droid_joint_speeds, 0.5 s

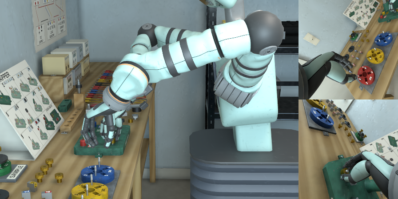R joints 97 52 -104 121 55 -57 100, 450 -61 44, 0 0 -100, 87 50 0, 13, tips 12 23 105, 20 49 106, 5 49 106. L joints 38 129 -47 114 148 -40 -17, 397 452 217, 0 0 -100, -94 34 0, 19, tips 13 -23 105, 20 -55 105, 5 -55 105. Torso joints 253. Base. Camera 197 1555 617, 7 -96 -26, -100 -7 -1

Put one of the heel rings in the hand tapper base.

[-0.03, -0.01, 0.00, -0.01, -0.03, -0.01, 0.02, 0.99, -0.003, -0.009, 0.003, 0.002, 0.005, 0.001, 0.000, 0.004, 0.002, 0.00, 0.00, 0.00, 0.00, 0.00, 0.00, 0.00, 0.76, 0.000, 0.000, 0.000, 0.000, 0.000, 0.000, 0.000, 0.000, 0.000, 0.000, 0.000, 0.000, 0.000]
